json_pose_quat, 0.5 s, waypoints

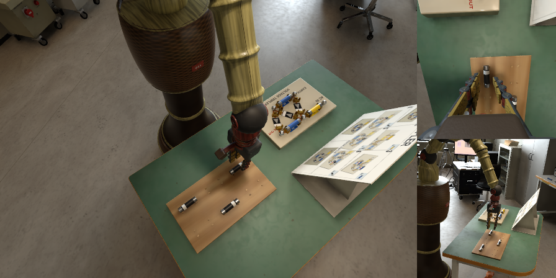R 624 -133 924, -1 1 -100, 100 -1 -1, 34. Base. Camera 811 -371 1629, -40 26 -88, 60 80 -4
{"arm": {"position": [0.624, -0.133, 0.924], "rotation": [0.006, -0.711, -0.703, 0.001], "gripper": 0.034}, "base": [0.000, 0.000, 0.000]}

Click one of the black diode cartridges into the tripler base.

{"arm": {"position": [0.624, -0.134, 0.895], "rotation": [0.002, -0.714, -0.700, 0.003]}}
